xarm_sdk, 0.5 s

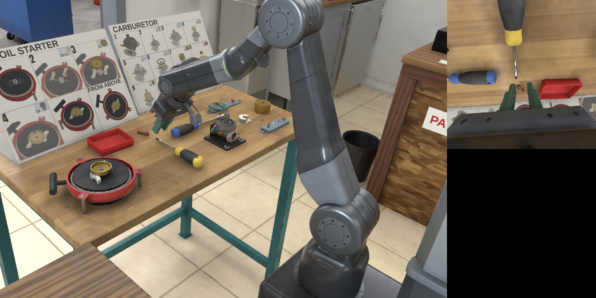R 664 4 61, 48 3 -88, -4 100 1, 22. Base. Camera -216 750 669, 56 -66 -50, -73 -68 8
arm.set_servo_cartesian([663.5, 4.1, 61.2, 179.5, 28.9, -177.8])
arm.set_gripper_position(169)
base.move(0.0, 0.0, 0.0)

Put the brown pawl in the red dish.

arm.set_servo_cartesian([758.0, 8.9, 55.0, 179.8, 32.6, -174.9])
